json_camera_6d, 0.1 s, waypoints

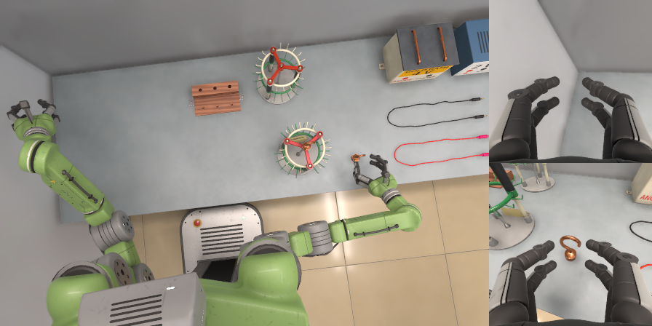R 443 4 1268, -31 -67 67, 92 -40 2, 48, tips 18 -32 147, 18 32 147, -18 32 147, -18 -32 147. L -608 -151 990, -49 -55 68, 87 -28 40, 34, tips 18 25 147, 18 -25 147, -18 -26 146, -18 27 146. Base. Camera 1345, -2 -11 -99
{"right": {"position": [0.443, 0.004, 1.268], "rotation": [-0.256, -0.620, -0.741, 0.916, -0.401, 0.019], "gripper": 0.048, "thumb": [0.018, -0.032, 0.147], "index": [0.018, 0.032, 0.147], "middle": [-0.018, 0.032, 0.147], "ring": [-0.018, -0.032, 0.147]}, "left": {"position": [-0.608, -0.151, 0.990], "rotation": [0.029, -0.789, -0.614, 0.874, -0.278, 0.398], "gripper": 0.034, "thumb": [0.018, 0.025, 0.147], "index": [0.018, -0.025, 0.147], "middle": [-0.018, -0.026, 0.146], "ring": [-0.018, 0.027, 0.146]}, "base": [0.000, 0.000, 0.000]}

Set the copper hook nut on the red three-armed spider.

{"right": {"position": [0.446, 0.008, 1.280], "rotation": [-0.273, -0.621, -0.735, 0.903, -0.429, 0.028], "gripper": 0.048, "thumb": [0.018, -0.032, 0.147], "index": [0.018, 0.032, 0.147], "middle": [-0.018, 0.032, 0.147], "ring": [-0.018, -0.032, 0.146]}, "left": {"position": [-0.609, -0.151, 0.990], "rotation": [0.026, -0.789, -0.614, 0.879, -0.275, 0.389], "gripper": 0.034, "thumb": [0.018, 0.024, 0.147], "index": [0.018, -0.024, 0.147], "middle": [-0.018, -0.025, 0.147], "ring": [-0.018, 0.027, 0.146]}, "base": [0.000, 0.000, 0.000]}
